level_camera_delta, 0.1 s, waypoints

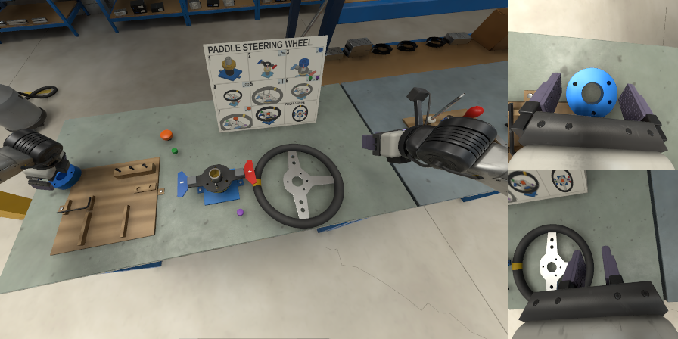R 329 381 285, -14 76 63, 98 0 21, 29. L -682 514 250, -59 81 -4, -8 -1 100, 94. Base. Head 0 63. Camera 563, 0 89 45, 100 0 0

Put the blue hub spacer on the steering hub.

R500500500 L499502502500500500500 B500500500
